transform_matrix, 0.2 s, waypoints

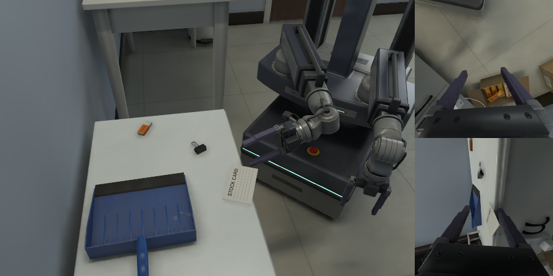R 604 -32 535, 76 -59 -28, -12 29 -95, 67. L 452 278 363, 3 1 -100, -26 97 0, 80. Camera 1205 257 1215, -59 -43 -69, -59 81 0
right matrix: -0.637 -0.124 0.761 0.604 -0.757 0.289 -0.586 -0.032 -0.147 -0.949 -0.278 0.535; gripper: 0.067
left matrix: -0.966 -0.256 0.026 0.452 -0.256 0.967 0.007 0.278 -0.027 0.000 -1.000 0.363; gripper: 0.080

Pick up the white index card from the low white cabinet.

right matrix: -0.635 -0.113 0.764 0.604 -0.758 0.279 -0.589 -0.032 -0.147 -0.954 -0.263 0.518
left matrix: -0.966 -0.256 0.028 0.452 -0.256 0.967 0.007 0.277 -0.028 0.000 -1.000 0.340
